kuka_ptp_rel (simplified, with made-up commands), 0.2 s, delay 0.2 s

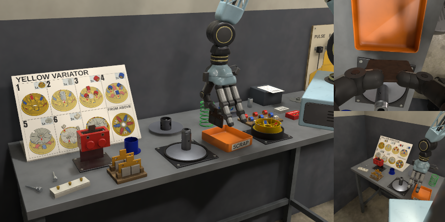R joints 24 26 30 139 -36 21 -115, 476 18 137, 0 1 -100, -88 47 0, 15, tips 0 -19 157, 30 103 173, 0 19 160, -30 103 173. Torso joints 609. Camera 69 1185 568, 44 -84 -33, -89 -46 0

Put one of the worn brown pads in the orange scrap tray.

PTP_REL {A1 -0.30, A2 0.36, A3 -0.63, A4 0.06, A5 -0.63, A6 -0.47, A7 0.36}
GRIP(0.6)
